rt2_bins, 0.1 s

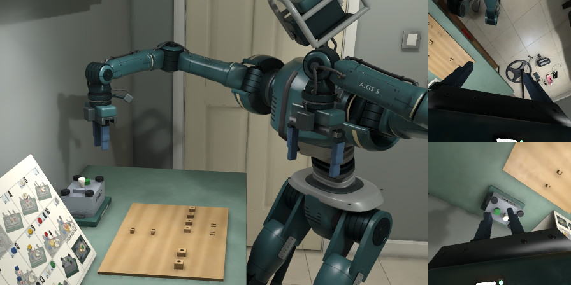R 491 -406 207, 1 0 -100, -4 100 0, 34. L 308 249 314, 0 0 -100, 0 100 0, 110. Base. Camera 1094 943 671, -58 -76 -30, -80 59 3

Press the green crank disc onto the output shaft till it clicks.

1 128 128 128 128 128 128 177 128 128 128 128 128 128 0 128 128 128
